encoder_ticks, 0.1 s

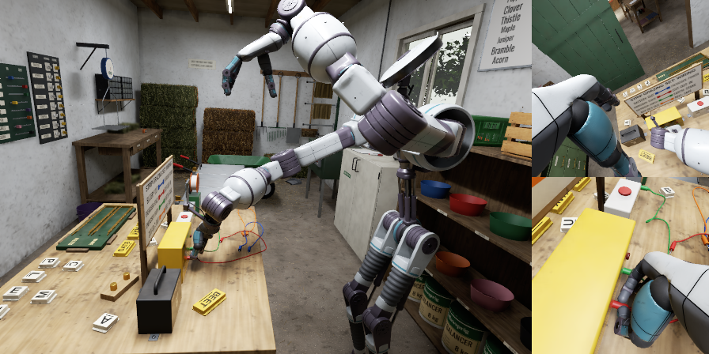R joints 79 0 -80 46 43 -88 157, 877 57 36, 38 26 -89, -16 -93 -34, 0, tips 21 45 134, 28 70 138, 9 56 79. L joints 108 36 -54 99 67 -109 51, 698 138 654, 0 0 -100, -100 0 0, 119, tips 21 14 152, 30 -130 154, 6 -130 154. Torso joints 544. Base. Camera 867 1074 643, -23 -94 -26, -97 23 6
2946,2045,1143,2567,2534,1052,3836,0,21,45,134,28,70,138,9,56,79,3280,2456,1436,3172,2806,813,2630,119,21,14,152,30,-130,154,6,-130,154,544,0,0,2048

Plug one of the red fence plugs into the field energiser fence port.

2946,2045,1143,2568,2534,1052,3836,0,21,43,134,27,72,138,9,56,78,3281,2455,1436,3171,2806,812,2630,119,21,14,152,30,-130,154,6,-130,154,543,0,0,2048
